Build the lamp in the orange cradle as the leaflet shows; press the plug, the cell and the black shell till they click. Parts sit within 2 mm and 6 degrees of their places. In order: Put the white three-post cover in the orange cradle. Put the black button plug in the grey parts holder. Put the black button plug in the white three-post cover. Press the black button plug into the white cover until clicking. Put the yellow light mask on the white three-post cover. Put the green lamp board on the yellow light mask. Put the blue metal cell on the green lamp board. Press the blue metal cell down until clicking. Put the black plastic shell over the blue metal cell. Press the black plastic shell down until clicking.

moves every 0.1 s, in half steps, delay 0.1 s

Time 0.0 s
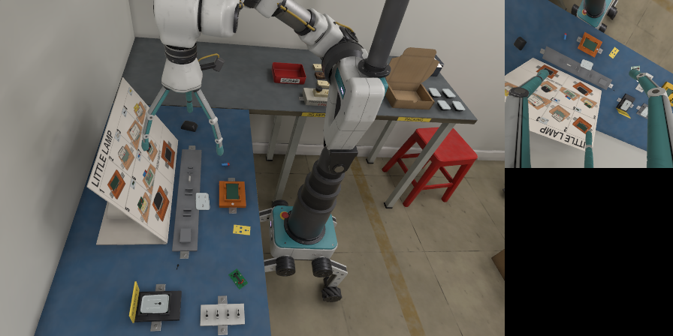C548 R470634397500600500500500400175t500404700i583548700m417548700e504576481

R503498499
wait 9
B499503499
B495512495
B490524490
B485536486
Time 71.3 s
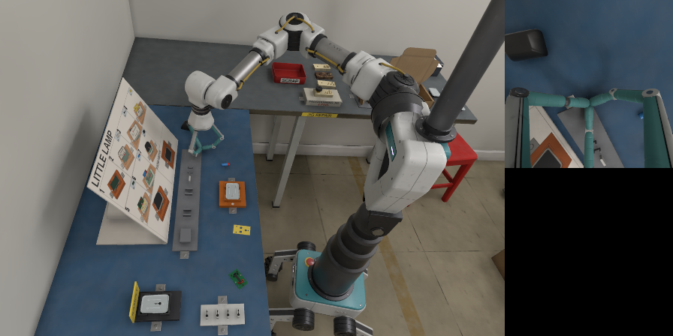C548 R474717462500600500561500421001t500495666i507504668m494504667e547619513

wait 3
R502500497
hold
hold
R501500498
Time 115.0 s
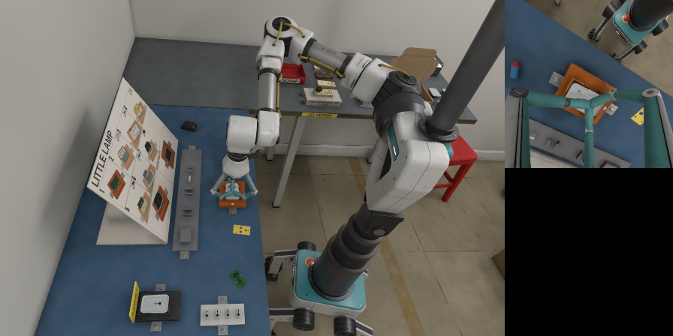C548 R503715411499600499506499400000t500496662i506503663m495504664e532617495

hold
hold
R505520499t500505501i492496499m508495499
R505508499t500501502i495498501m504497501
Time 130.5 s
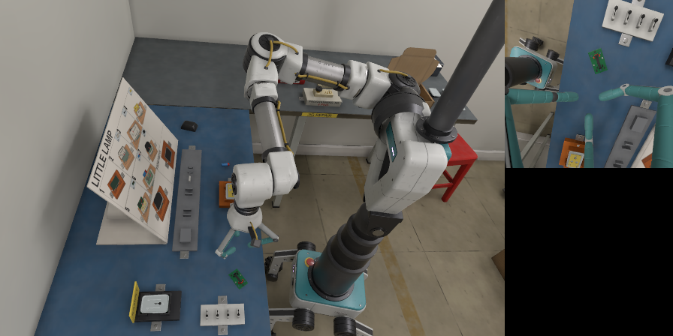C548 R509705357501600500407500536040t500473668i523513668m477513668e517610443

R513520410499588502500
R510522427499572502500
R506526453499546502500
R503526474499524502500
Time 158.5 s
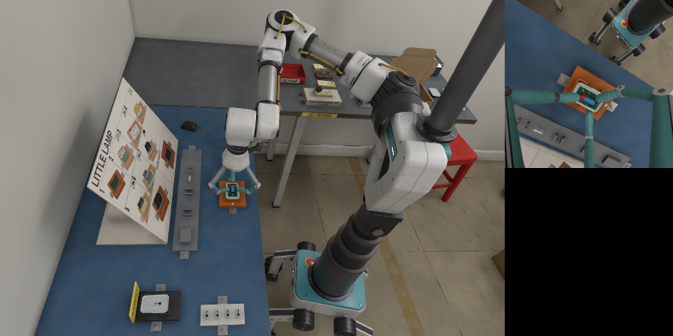C548 R503708413500600500506500400030t500476669i517510667m483510668e534611496

R501466498t500505499
R501472498
hold
hold
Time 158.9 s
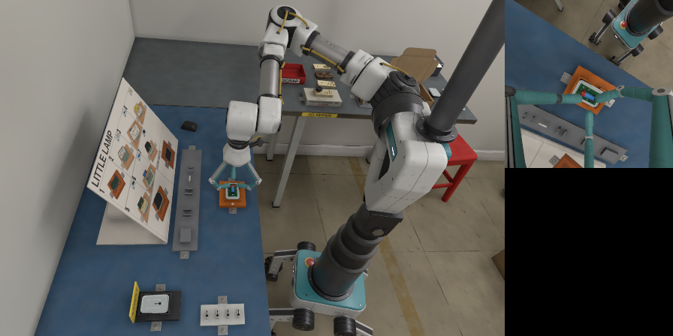C548 R503704414500600500506500400026t500481668i517509667m483510668e534609497

hold
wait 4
R495498509500494500500t500494500i505503500m495502500
R486496524500488500500t500489501i510506501m491505501
R469492554500474500500t500488507i511507507m489506507
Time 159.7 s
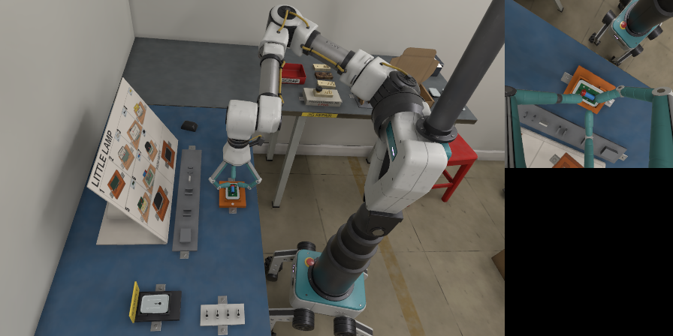C548 R503703414500600500507500400032t500477668i519511668m481511668e535609498

R457490579502462501500t500492506
R444488601502452501500e544502556
R436488615502446501500i500500501e547500555
R432488622500444500500e546506552
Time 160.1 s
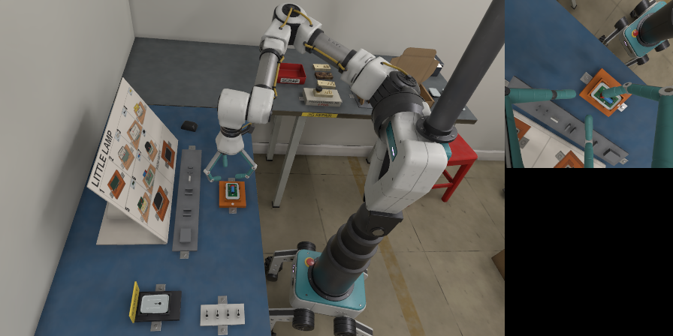C548 R494702430500600500532500405053t500467674i529517674m471516674e541609506

R431490624500442500500e545508549
R429492623499442502500e539512541
R429496623501440503500e530512531
R429500623501440503500e524516526
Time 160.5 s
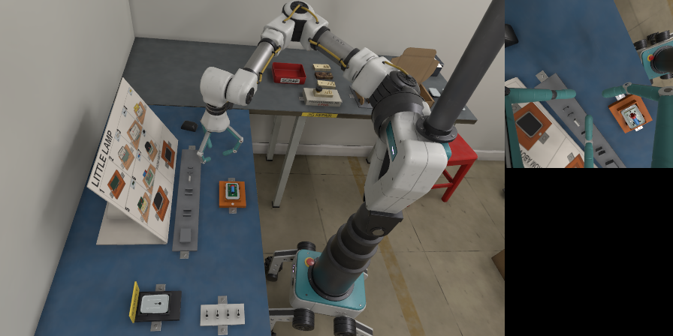C548 R484701448500600499557499418053t500467674i528517674m471516674e548610513

R431504624502440501500e517520519
R431508624502442501500e513520514
R432512622502442501500e505522507
R432514622502442501500e496522500
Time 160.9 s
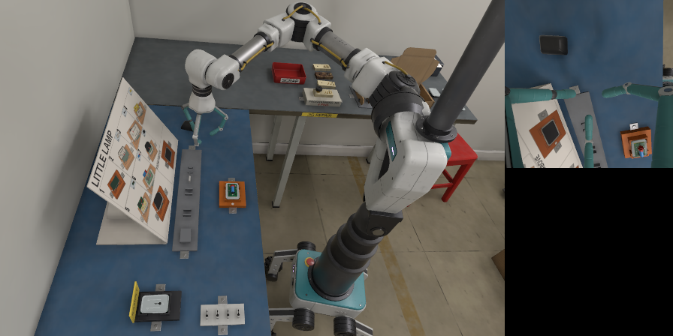C548 R472702469500600499581499442053t500467674i528517674m471516674e550613515

R434514619502444501500e488524493
R441516602502450501500e484524488
R452520583501458503500e482524487
R470522552501472503500e485520489
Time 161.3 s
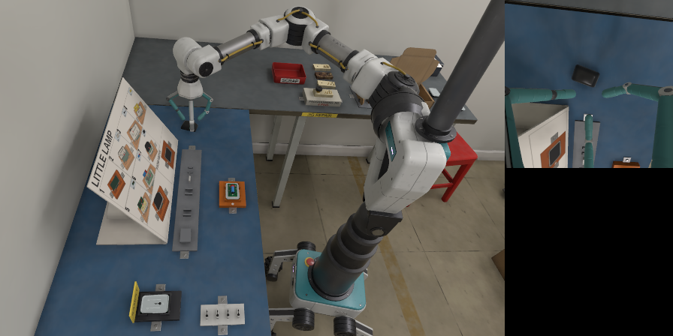C548 R461706490501600499596499471053t500467674i528517674m471516674e548617514

R487524527e494514494
R498516508e495512497
R502508501
R501502498502500501500
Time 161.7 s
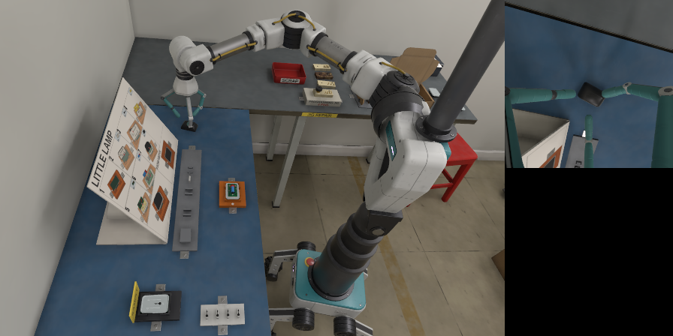C548 R459709493500600499597500477053t500467674i528517674m471516674e548618513

hold
hold
hold
hold
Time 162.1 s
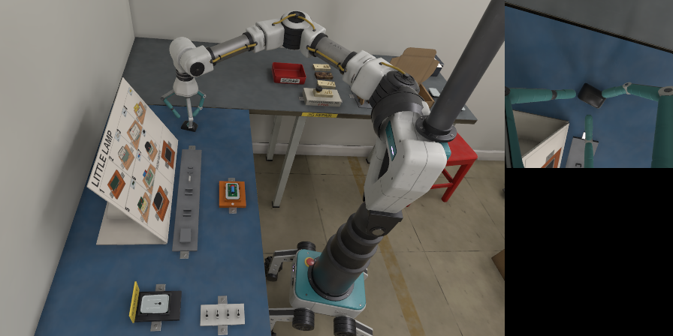C548 R458709493500600500597500477053t500467674i528517674m471516674e548618513

R502510497
R504522498
R504532498
R501534498
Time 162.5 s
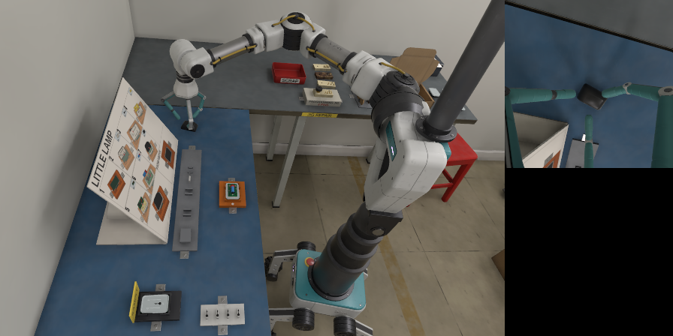C548 R459713493500600500597500477053t500467674i528517674m471516674e547620513

R501532498
R501526498
R501516498
R501506498
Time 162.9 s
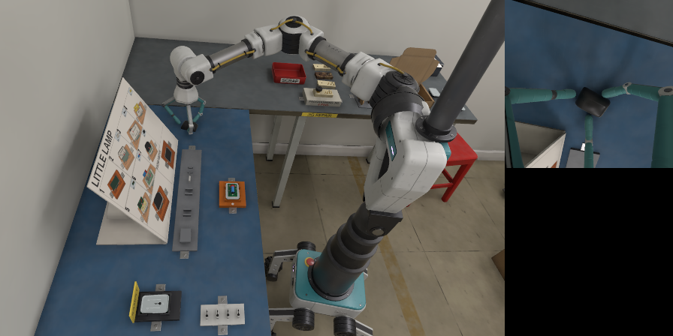C548 R458717493500600500597500477053t500467674i528517674m471516674e547622513

hold
hold
hold
R504498498t500505494i496497493m505498493
R504500498
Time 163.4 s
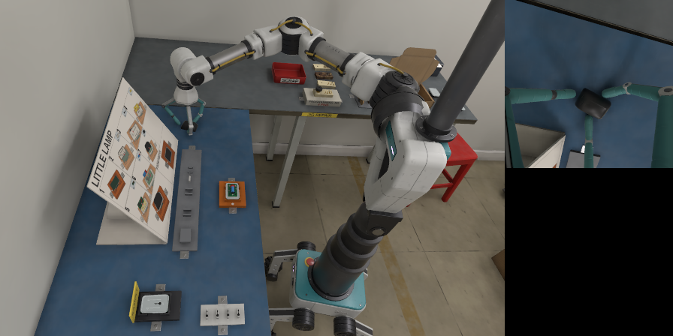C548 R458718493500600500597500477050t500468673i527516673m472516673e547623513

R502502497m504498494
R501504498t500502499i498499499m502498499
R501504498t500502499i498499499m502499499
Rt500504498i495498498m504497498
